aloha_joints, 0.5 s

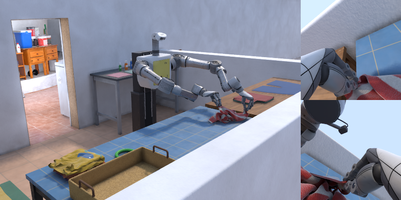R joints 75 31 -96 102 -2 -90 115, 724 -6 127, 64 -7 -77, 76 -9 64, 0, tips 17 41 135, 26 52 135, 7 55 136, -11 51 131. L joints 80 35 -90 66 54 -62 84, 857 185 71, 0 0 -100, -93 -37 0, 0, tips 17 -43 134, 25 -55 136, 3 -55 135, -11 -51 131. Torso joints 677. Base. Camera 1875 -1914 810, -68 68 -28, 71 70 -3
[1.394, 0.615, -1.563, 1.159, 0.950, -1.077, 1.473, 0.00, 0.017, -0.043, 0.134, 0.025, -0.055, 0.136, 0.003, -0.055, 0.135, -0.011, -0.051, 0.131, 1.306, 0.542, -1.682, 1.777, -0.043, -1.574, 2.002, 0.00, 0.017, 0.041, 0.135, 0.026, 0.052, 0.135, 0.007, 0.055, 0.136, -0.011, 0.051, 0.131, 0.677, 0.000, 0.000, 0.000]

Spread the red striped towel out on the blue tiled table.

[1.414, 0.681, -1.548, 1.289, 0.899, -1.094, 1.490, 0.00, 0.023, -0.080, 0.114, 0.019, -0.032, 0.124, 0.005, -0.043, 0.129, -0.011, -0.052, 0.131, 1.328, 0.620, -1.641, 1.837, 0.013, -1.525, 1.952, 0.00, 0.022, 0.082, 0.115, 0.018, 0.031, 0.124, 0.006, 0.042, 0.129, -0.011, 0.051, 0.131, 0.677, 0.000, 0.000, 0.000]
